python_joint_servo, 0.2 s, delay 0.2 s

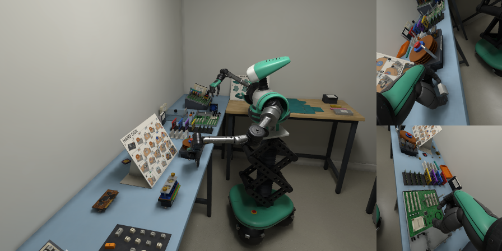R joints 127 113 -87 125 108 -85 -14, 334 -399 227, 0 0 -100, 87 50 0, 15, tips 15 26 124, 16 68 125, 6 44 75, -10 40 66, -21 39 60. L joints 67 53 -45 55 101 -93 -86, 547 396 26, 0 1 -100, -12 99 1, 24, tips 15 -19 125, 15 -74 126, 6 -43 74, -10 -40 66, -21 -39 59. Torso joints 233. Base. Camera 619 1650 762, -2 -93 -37, -100 3 -2
right.servo_j([2.219, 1.971, -1.522, 2.176, 1.885, -1.485, -0.243])
right.gripper.move(0.015)
right.move_thumb(0.015, 0.026, 0.124)
right.move_index(0.016, 0.068, 0.125)
right.move_middle(0.006, 0.044, 0.075)
right.move_ring(-0.010, 0.040, 0.066)
right.move_little(-0.021, 0.039, 0.060)
left.servo_j([1.169, 0.921, -0.794, 0.962, 1.762, -1.624, -1.508])
left.gripper.move(0.024)
left.move_thumb(0.015, -0.019, 0.125)
left.move_index(0.015, -0.074, 0.126)
left.move_middle(0.006, -0.043, 0.074)
left.move_ring(-0.010, -0.040, 0.066)
left.move_little(-0.021, -0.039, 0.059)
torso.move(0.233)
base.move(0.000, 0.000, 0.000)

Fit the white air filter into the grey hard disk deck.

right.gripper.move(0.014)
right.move_index(0.015, 0.067, 0.125)
right.move_middle(0.007, 0.043, 0.074)
left.servo_j([1.169, 0.921, -0.794, 0.963, 1.763, -1.624, -1.508])
left.gripper.move(0.013)
left.move_thumb(0.015, -0.027, 0.125)
left.move_index(0.015, -0.065, 0.126)
